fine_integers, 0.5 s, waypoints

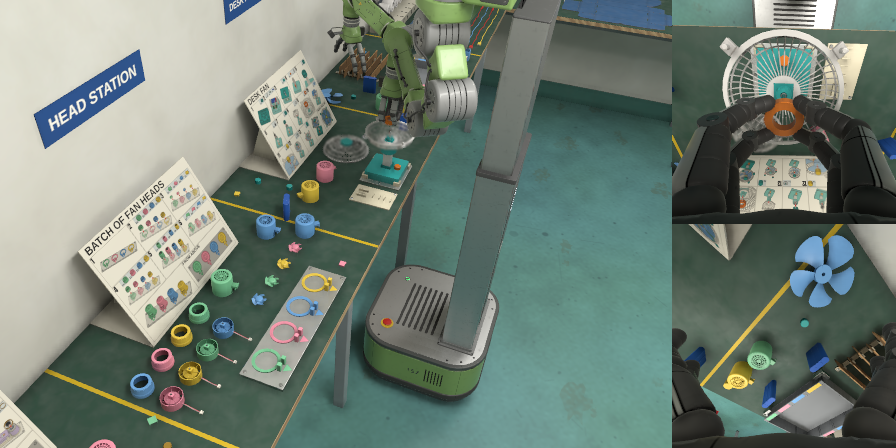R 553 -436 185, 0 0 -100, 70 -71 0, 126, tips 18 -97 130, 18 97 132, -18 97 132, -18 -97 132. L 257 -52 217, 1 0 -100, -1 100 0, 16, tips 19 16 145, 18 -16 145, -18 -17 145, -18 17 145. Base. Camera -223 1602 1197, 28 -71 -64, -92 -39 3
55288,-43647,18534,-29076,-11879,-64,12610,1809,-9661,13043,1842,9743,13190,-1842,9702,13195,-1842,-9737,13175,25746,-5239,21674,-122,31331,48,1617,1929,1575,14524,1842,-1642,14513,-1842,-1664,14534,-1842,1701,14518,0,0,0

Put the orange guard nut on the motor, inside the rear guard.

55317,-43624,18539,-29077,-11876,-52,12610,1803,-9656,13046,1842,9777,13182,-1842,9788,13222,-1842,-9806,13181,25737,-5263,20709,-141,31418,-61,115,1694,-267,13688,2142,1161,13113,-1542,1134,13132,-1542,-1192,13026,-14,-10,1
